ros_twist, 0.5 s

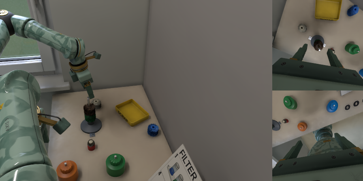R 281 46 301, 0 0 -100, 0 -100 0, 110. L 359 448 203, 17 7 -98, 41 -91 1, 68. Base. Camera 478 -309 786, 9 79 -61, 100 -8 5

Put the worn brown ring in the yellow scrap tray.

right_twist: {linear: {x: 0.000, y: 0.000, z: 0.000}, angular: {x: 0.00, y: 0.00, z: 0.00}}
right_gripper: {position: 0.110}
left_twist: {linear: {x: -0.002, y: -0.015, z: -0.147}, angular: {x: 0.00, y: -0.02, z: 0.01}}
left_gripper: {position: 0.068}
cmd_vel: {linear: {x: 0.000, y: 0.000}, angular: {z: 0.000}}
